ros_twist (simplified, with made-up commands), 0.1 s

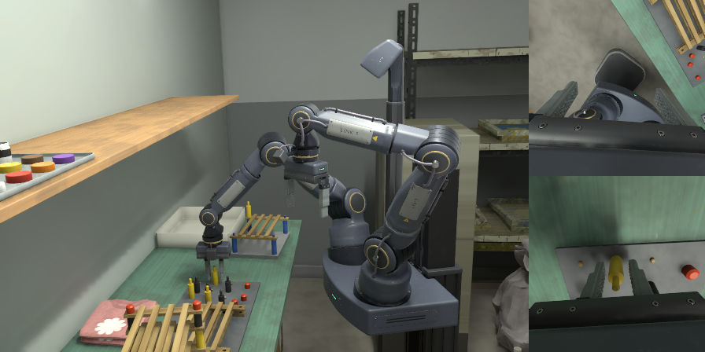R 526 -216 40, 0 0 -100, -97 24 0, 33. L 297 242 410, 0 0 -100, 50 -87 0, 110. Base. Camera 556 1429 793, -13 -96 -24, -99 14 -4

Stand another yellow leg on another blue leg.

right_twist: {linear: {x: 0.000, y: 0.000, z: 0.000}, angular: {x: 0.00, y: 0.00, z: 0.00}}
right_gripper: {position: 0.000}
left_twist: {linear: {x: 0.000, y: 0.000, z: 0.000}, angular: {x: 0.00, y: 0.00, z: 0.00}}
left_gripper: {position: 0.110}
cmd_vel: {linear: {x: 0.000, y: 0.000}, angular: {z: 0.00}}
